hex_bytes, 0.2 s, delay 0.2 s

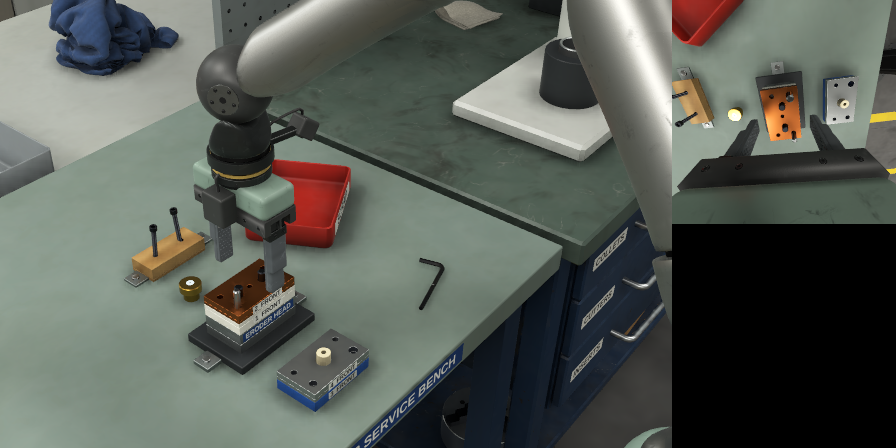R -98 639 829, 0 100 -1, 74 -1 -67, 73. Camera 741, 0 58 82, 100 0 0

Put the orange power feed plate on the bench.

7FD7FF8628007F57FA566
